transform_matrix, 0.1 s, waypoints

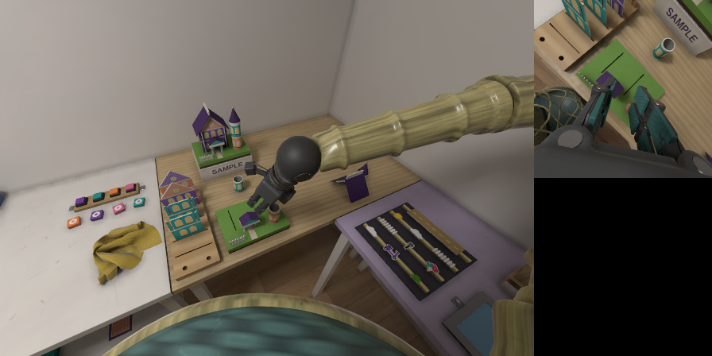R 493 55 168, 25 36 -90, 86 -51 3, 32. Base. Head 5 45. Camera 131 6 621, 71 6 -70, 8 -100 0
matrix: 0.443 0.861 0.249 0.493 0.781 -0.507 0.364 0.055 0.440 0.033 -0.897 0.168; gripper: 0.032
base: 0.000 0.000 0.000
head: 0.081 0.781

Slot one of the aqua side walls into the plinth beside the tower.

matrix: 0.321 0.930 0.181 0.490 0.841 -0.368 0.398 0.085 0.436 0.025 -0.899 0.178; gripper: 0.027
base: 0.000 0.000 -0.001
head: 0.077 0.781
